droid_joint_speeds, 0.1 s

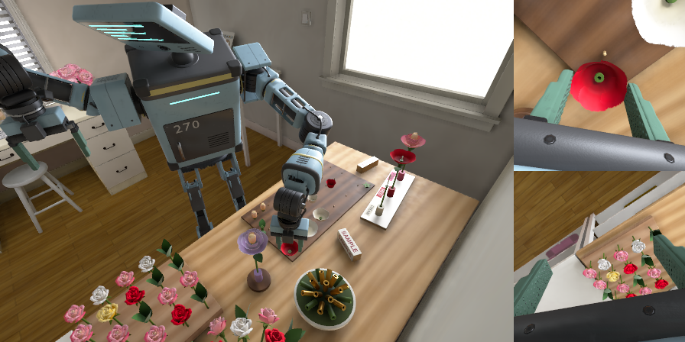R joints 25 122 16 119 129 -93 33, 320 -383 431, 0 0 -100, 0 100 0, 110. L joints 87 22 -84 71 72 -81 15, 559 140 42, 0 0 -100, 57 82 0, 56. Torso joints 465. Base. Camera 1011 -84 780, -74 23 -63, 37 93 -9

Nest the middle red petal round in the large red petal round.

[0.02, 0.01, 0.02, -0.01, 0.02, -0.01, 0.00, 0.00, 0.20, 0.28, 0.08, 0.35, 0.14, -0.23, 0.07, 0.51, -0.006, 0.000, 0.000, 0.00]
